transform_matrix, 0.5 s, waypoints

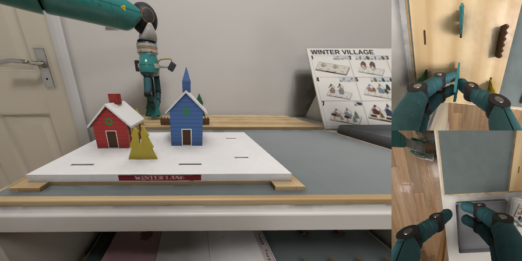R 422 -299 214, 0 1 -100, 98 20 0, 13, tips 0 -15 145, 12 14 147, -12 14 147. L 607 253 76, 7 2 -100, -97 -21 -7, 0, tips 0 7 144, 12 -6 146, -12 -6 147. Base. Head 11 17. Camera 183 19 122, 94 19 -29, 20 -98 0
right matrix: -0.201 0.980 0.003 0.422 0.980 0.201 0.006 -0.299 0.005 0.004 -1.000 0.214; gripper: 0.013; thumb: 0.000 -0.015 0.145; index: 0.012 0.014 0.147; middle: -0.012 0.014 0.147
left matrix: 0.214 -0.974 0.070 0.607 -0.977 -0.213 0.021 0.253 -0.005 -0.072 -0.997 0.076; gripper: 0.000; thumb: 0.000 0.007 0.144; index: 0.012 -0.006 0.146; middle: -0.012 -0.006 0.147
base: 0.000 0.000 0.000
head: 0.200 0.299

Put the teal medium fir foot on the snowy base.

left matrix: 0.213 -0.974 0.070 0.548 -0.977 -0.213 0.021 0.185 -0.006 -0.073 -0.997 0.143; thumb: 0.000 -0.019 0.127; index: 0.012 0.016 0.134; middle: -0.012 0.016 0.134
